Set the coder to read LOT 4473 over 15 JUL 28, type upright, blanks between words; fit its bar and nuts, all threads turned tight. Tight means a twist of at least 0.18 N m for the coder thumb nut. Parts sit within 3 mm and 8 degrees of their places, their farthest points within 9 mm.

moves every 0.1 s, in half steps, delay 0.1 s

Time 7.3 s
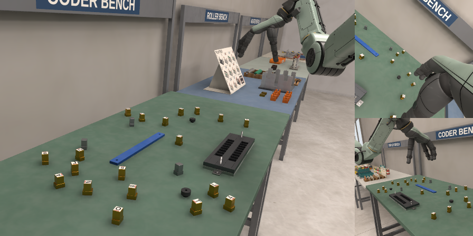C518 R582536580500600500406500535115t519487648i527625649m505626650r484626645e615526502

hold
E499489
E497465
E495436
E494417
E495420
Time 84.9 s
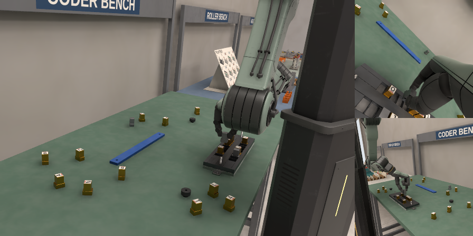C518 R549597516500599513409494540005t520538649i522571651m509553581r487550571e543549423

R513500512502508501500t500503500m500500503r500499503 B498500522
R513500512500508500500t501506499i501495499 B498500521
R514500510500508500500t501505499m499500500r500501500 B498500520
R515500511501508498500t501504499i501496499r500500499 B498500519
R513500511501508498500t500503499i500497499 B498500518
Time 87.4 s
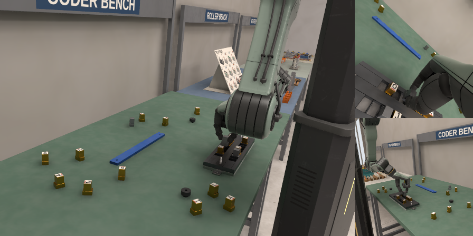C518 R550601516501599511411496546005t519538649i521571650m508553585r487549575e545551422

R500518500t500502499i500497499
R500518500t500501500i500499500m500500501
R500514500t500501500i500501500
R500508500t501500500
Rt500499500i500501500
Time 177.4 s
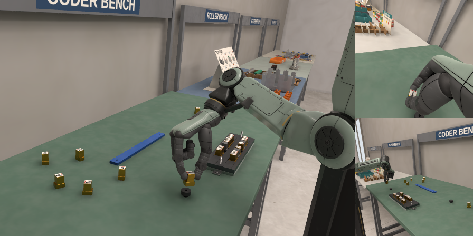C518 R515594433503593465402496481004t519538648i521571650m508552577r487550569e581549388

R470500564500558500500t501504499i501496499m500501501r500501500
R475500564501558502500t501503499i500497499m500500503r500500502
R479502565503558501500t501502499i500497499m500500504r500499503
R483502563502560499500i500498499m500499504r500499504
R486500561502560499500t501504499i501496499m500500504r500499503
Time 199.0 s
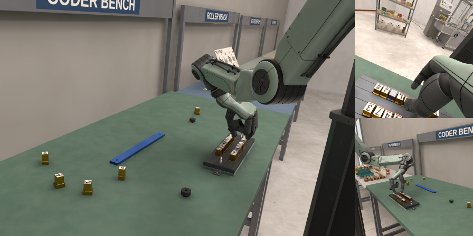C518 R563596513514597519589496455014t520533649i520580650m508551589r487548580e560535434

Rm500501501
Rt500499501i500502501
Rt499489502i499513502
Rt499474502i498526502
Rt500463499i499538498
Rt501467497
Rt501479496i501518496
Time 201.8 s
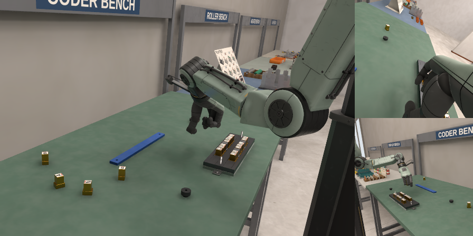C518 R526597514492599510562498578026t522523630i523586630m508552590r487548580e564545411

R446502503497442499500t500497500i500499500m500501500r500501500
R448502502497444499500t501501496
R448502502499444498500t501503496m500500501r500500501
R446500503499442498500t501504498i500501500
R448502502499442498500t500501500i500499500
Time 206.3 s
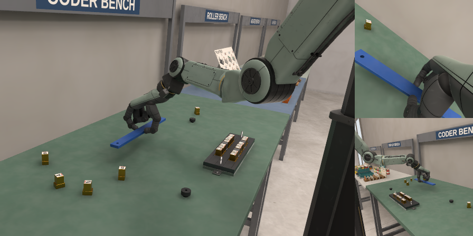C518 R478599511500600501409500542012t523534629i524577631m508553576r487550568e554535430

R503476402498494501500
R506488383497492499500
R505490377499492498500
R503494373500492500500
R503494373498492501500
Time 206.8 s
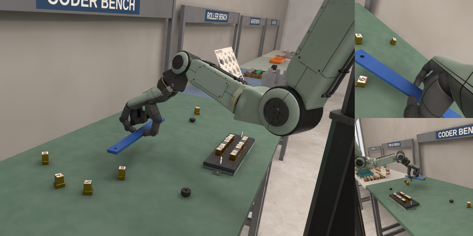C518 R479594484500600501407500537012t523534629i524577631m508554575r486551567e562544412

R505492372497492499500
R506492374497492499500
R504494379497492499500
R504496388497492499500
R503496402498492501500
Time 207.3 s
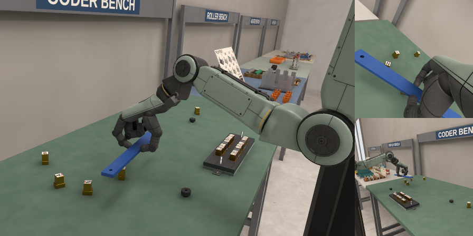C518 R481592450500600501405500531012t523534629i524577631m508554575r486551567e575549392

R504496417498494501500
R502498451
hold
R499500498
hold
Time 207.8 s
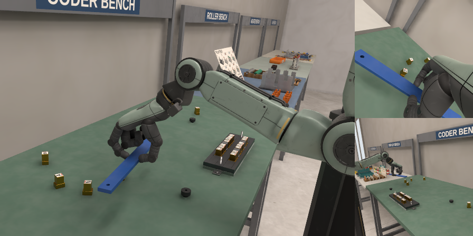C518 R481592435500600501404500528012t523534629i524577631m508554575r487551567e583549385

hold
R500498500 B500500505
B500500515
B500500527
B500500537
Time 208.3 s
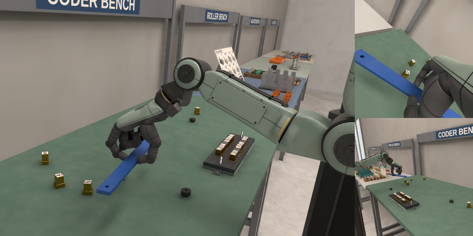C518 R480592432500600500403500525012t523534629i524577631m508554575r487551567e583549385

R499500498 B500500546
B500500553
R501498497 B500500557
B500500560
B500500561
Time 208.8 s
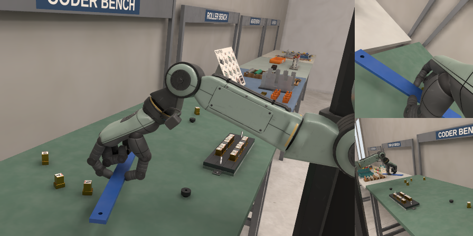C518 R476592408500600500400500506012t523534629i524577631m508554575r486551567e585549383

B500500559
B500500555
B500500549
B500500541
B500500532
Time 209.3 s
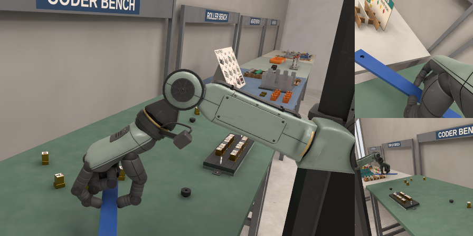C518 R476592382500600501401500484012t523534629i524577631m508554575r486551567e589549380

B500500522
R500498502 B500500510
B498500501
B492500494
R500498502 B484500489
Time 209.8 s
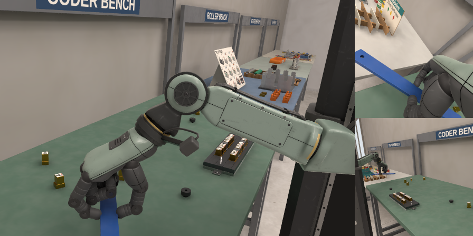C518 R477592377500600501402500479012t523534629i524577631m508554575r487551567e590549380

Ri502488494 B476500485
B469501482
R502498504t502509496 B463501477
B458501475
B452501473
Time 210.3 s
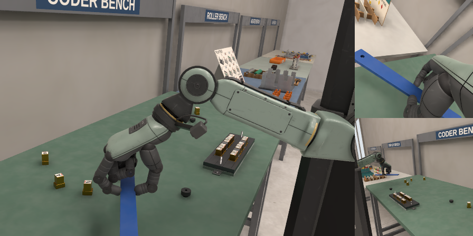C518 R484592400500600500401500486013t523534629i524577630m508554575r487551567e596549393

R502498502 B448501469
B444502466
B441502464
B439502465
Rt499509497 B438502464
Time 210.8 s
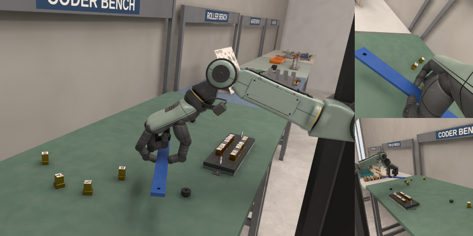C518 R500592441500600500400500499013t524534629i524577630m508554575r486551567e610549419

B438502463
B438502464
B440502465
B443502466
B447502468
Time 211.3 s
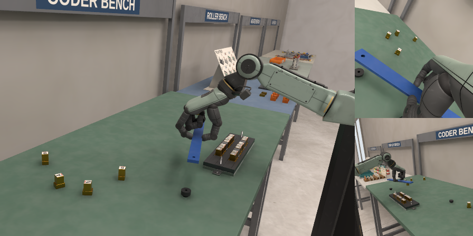C518 R527592487500600500401500514013t523534629i524577630m508554575r486551567e634549451

B451502471
B456501475
B461501479
B467501481
B474501484
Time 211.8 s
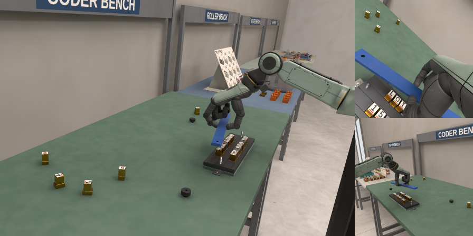C518 R547592512500600500403500523013t523534629i524577630m508554575r487551567e649549465

B482501489
B489501494
R496500495
hold
hold
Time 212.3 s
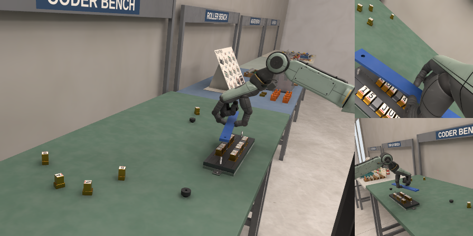C518 R553592520500600500403500526013t523534629i524577630m508554575r486551567e655549472

hold
hold
hold
hold
hold
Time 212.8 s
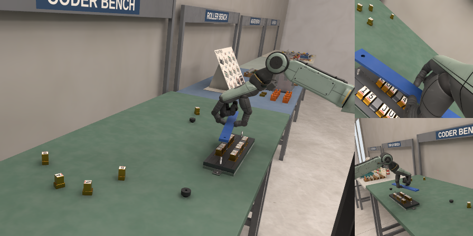C518 R553592520500600500403500526013t523534629i524577630m508554575r486551567e655549471

R498516496 B500500500
R498534495
R498540495
R498536496
R499522498
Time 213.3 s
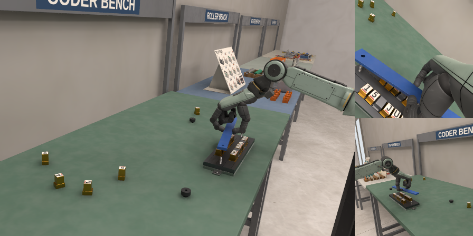C518 R552599519500600500403500526013t523534629i524577630m508554575r486551567e656549471

hold
hold
hold
hold
R501510502497498497500
R502520504494498496500
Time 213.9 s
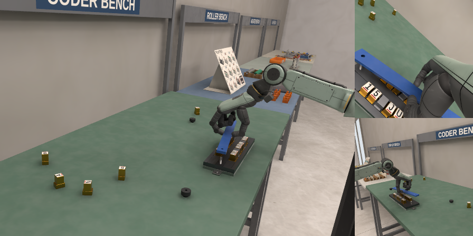C518 R552601518500600500403500526013t523534629i524577630m508554575r487551567e656549471

R499518503
R500512500
R500508500
R502508499
R502508499
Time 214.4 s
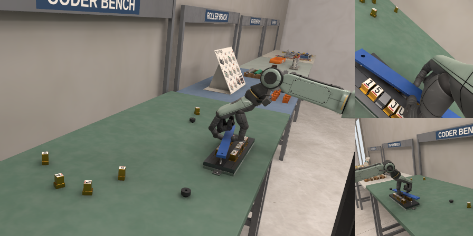C518 R552605519502600498403502525013t523534629i524577630m508554575r486551567e655549472

R500508500
hold
R500500500
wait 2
Rt500505498i501494497
Rt501500500i500499500
Rt500499500i500501500
Rt500499500
Rt500499500i500501500
Rt500498500
Rt500494500i500505500m500500501r500500501
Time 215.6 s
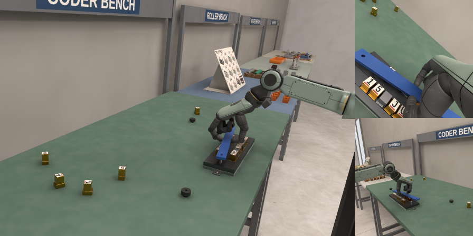C518 R552607519502600498403502525015t523532630i524579631m508554575r486551567e655549472

Rt499494500i499507500m500499506r500498506
Rt499498499i499505499m500499507r500497508
Rt499501499i499501500m500500507r500497508
Rm500500507r500499506
R500498500t500501500m500500506r500500504
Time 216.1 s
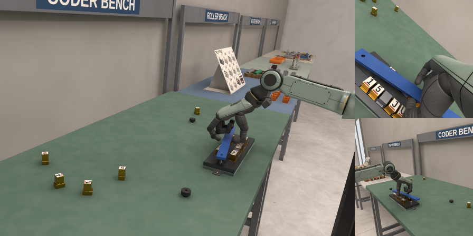C518 R552607519502600498403502525022t523527629i523585630m508553582r487548575e655549472

Rm500499505r500501503
R500498500
R501488502r500500501
R502474505
R505472522
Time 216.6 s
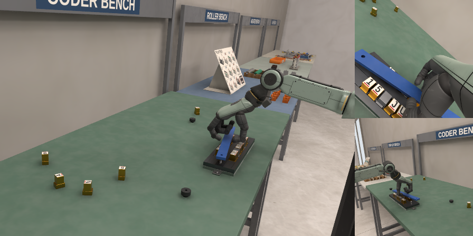C518 R552606519502600498403502525021t522528629i522584631m508552589r487549580e655549472

R512484547501500502500
R520494570
R524500585
R524500590503502501500
R524500585
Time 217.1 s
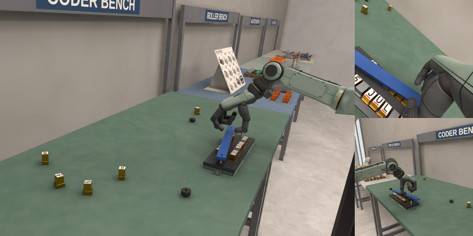C518 R556602534500600498403501525020t523528629i522584631m508552589r487548580e651549475

R520500576504500500500
R518504566
R513514545
R505524522
R502526505t500503500i501496500
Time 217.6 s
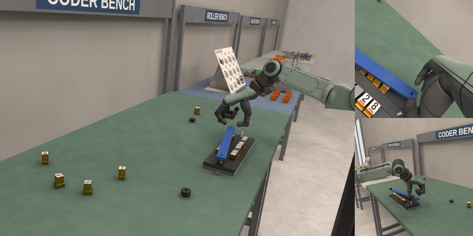C518 R561603553500600500403500525020t522528629i522584631m508552589r487548580e646548483

R500516500t500507500i501493500
R499506498t500510500i501490500
Rt500509500i501495500
Rt500498499i500498499
Rt501502497i501494496m500500497r500500497
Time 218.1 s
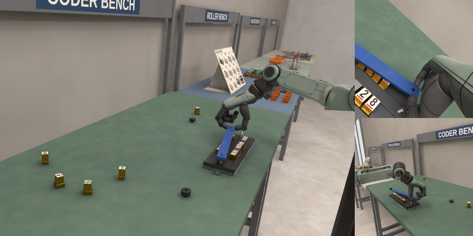C518 R562607554500600500403500525012t522534630i523578632m508552589r487548580e645548483

R500502500t501506496i502490495m500500496r500500496
Rt501509497
R500494500502502499500t501510497i502489496m500500496r500500497
R502486499506502499500m500500496r500500497
R505476496510502498500t500511496m500500496r500500497
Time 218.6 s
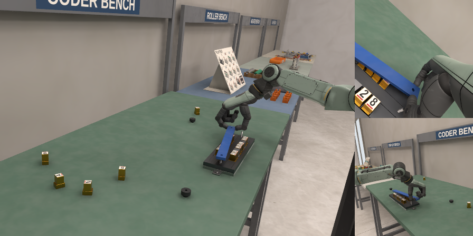C518 R562606554500600501403500526012t523534629i524577630m508552584r487548575e646549482

R510470493514504496500i501489495m500500496r500501497
R516468491515506495500m500500496r500501497
R520470487515508494500
R522474486513510494500m500501497r500501497
R525482487509512496500
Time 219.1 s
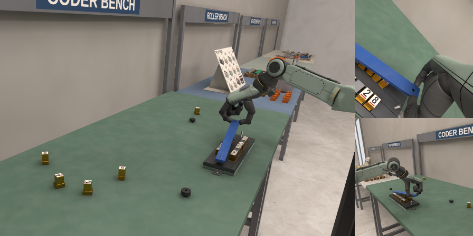C518 R565599552504599513405500530012t523534629i523577631m508552578r487549571e650549476

R525490487504512498500
R521496489502510499500m500501499r500502498
R518498492500508500500
R516500493500506500500
R513500494500506500500
